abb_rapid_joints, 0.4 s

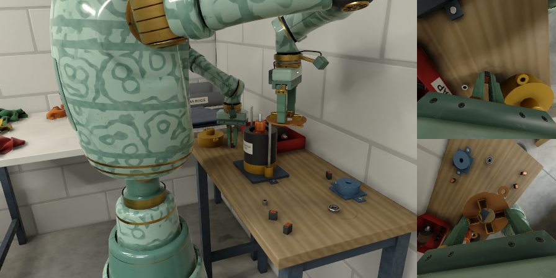R joints 106 40 -111 124 -117 89 -77, 373 -151 1008, 0 -1 -100, -73 -68 1, 81. L joints 64 47 -98 106 83 -81 -36, 375 219 805, -1 0 -100, -81 59 1, 11. Torso joints 378. Base. Camera -77 -857 1243, 29 89 -34, 94 -33 -4
T_ROB_R: MoveAbsJ [106.0,39.6,-110.6,123.6,-116.8,89.1,-76.7], vmax, fine, tool0;
T_ROB_R: g_MoveTo 80.9;
T_ROB_L: MoveAbsJ [64.2,46.9,-97.8,106.2,83.2,-81.0,-36.3], vmax, fine, tool0;
T_ROB_L: g_MoveTo 10.8;
Set_torso [377.8];
Set_base [0.0,0.0,0.0];

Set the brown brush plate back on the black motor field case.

T_ROB_R: MoveAbsJ [105.3,22.0,-104.6,114.6,-113.2,92.1,-69.7], vmax, fine, tool0;
T_ROB_R: g_MoveTo 70.9;
T_ROB_L: MoveAbsJ [64.2,46.9,-97.8,106.2,83.2,-81.0,-36.2], vmax, fine, tool0;
T_ROB_L: g_MoveTo 0.0;
